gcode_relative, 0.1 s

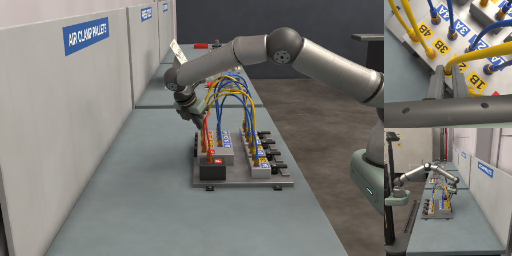R 604 -228 115, -36 -43 -83, -77 64 0, 11. Base. Camera 587 1189 552, 3 -95 -30, -100 -3 -2

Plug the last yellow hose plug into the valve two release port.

G91 G1 X-0.1 Y0.5 Z-3.5 A0.0 B0.0 C0.0 S0.0
